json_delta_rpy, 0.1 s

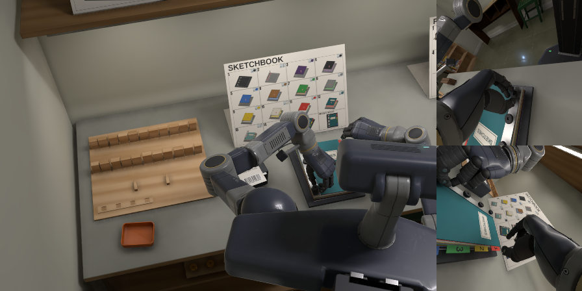R 660 27 96, 38 41 -83, 4 89 45, 9, tips 15 30 124, 15 64 126, 6 44 74, -10 40 66, -21 39 60. L 485 107 62, 2 -1 -100, 46 89 0, 10, tips 14 -37 124, 22 -66 126, 6 -56 123, -10 -42 56, -22 -42 51. Base. Camera -494 141 1422, 61 18 -77, 23 -97 -4

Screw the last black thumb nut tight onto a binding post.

{"right": {"position": {"x": -0.1, "y": -0.6, "z": 0.1}}, "left": {"position": {"x": 0.5, "y": -0.7, "z": 0.1}, "rotation": {"roll": -0.1, "pitch": 0.2, "yaw": -5.0}, "grip": 0.00}}
